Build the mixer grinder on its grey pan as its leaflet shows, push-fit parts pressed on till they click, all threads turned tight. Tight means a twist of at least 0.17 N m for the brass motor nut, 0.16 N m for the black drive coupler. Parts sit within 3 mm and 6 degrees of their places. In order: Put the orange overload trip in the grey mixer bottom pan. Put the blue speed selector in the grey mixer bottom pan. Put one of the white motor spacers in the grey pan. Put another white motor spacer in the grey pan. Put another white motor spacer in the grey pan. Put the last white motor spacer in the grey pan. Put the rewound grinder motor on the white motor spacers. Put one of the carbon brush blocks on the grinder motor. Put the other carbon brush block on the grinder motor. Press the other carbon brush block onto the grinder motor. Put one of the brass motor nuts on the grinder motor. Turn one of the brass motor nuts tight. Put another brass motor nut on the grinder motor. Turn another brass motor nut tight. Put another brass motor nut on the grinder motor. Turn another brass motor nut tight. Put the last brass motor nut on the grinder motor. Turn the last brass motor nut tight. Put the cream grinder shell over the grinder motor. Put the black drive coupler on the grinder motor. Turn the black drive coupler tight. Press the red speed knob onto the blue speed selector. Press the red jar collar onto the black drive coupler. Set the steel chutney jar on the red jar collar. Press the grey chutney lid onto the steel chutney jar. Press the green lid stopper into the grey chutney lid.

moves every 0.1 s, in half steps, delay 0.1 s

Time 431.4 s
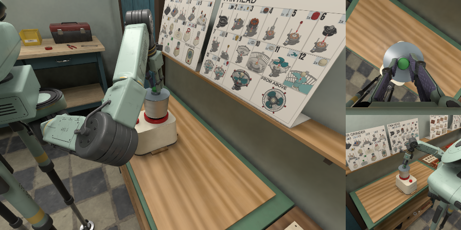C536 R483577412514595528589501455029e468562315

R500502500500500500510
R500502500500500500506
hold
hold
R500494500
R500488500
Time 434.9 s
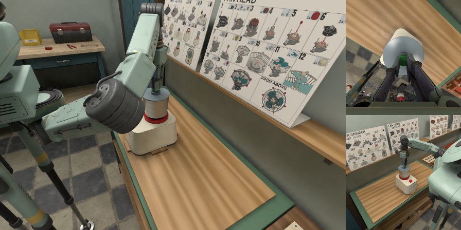C536 R483577412501600500589499454016e471551330

hold
R500516500
R500510500
R500506500
R500504500
hold
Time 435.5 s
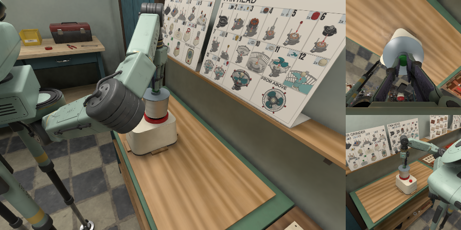C536 R483577412501600500589499454016e470551330

hold
R500490500500500500540
R492478498502500501540
R453470477510500501540
R410474453519500500537
R389480440523500499500
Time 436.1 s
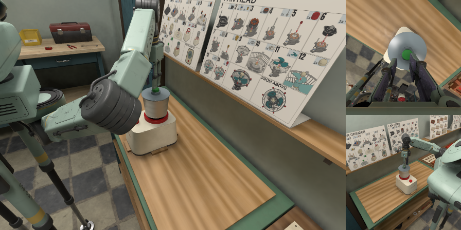C536 R474572407501600507589503455040e467551322

R392484443521500500500
R432492464514500502500
hold
hold
hold
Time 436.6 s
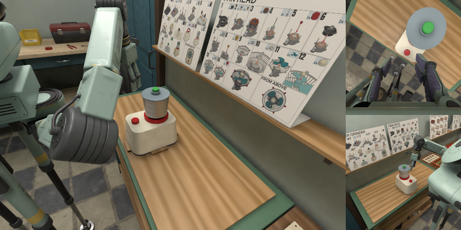C536 R459570399501598518589507455060e461556310

R498500499
hold
hold
hold
hold
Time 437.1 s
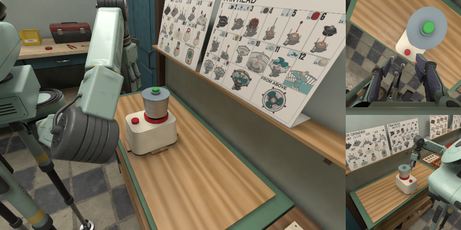C536 R459570399500598518589508455060e461556310

hold
hold
hold
hold
hold
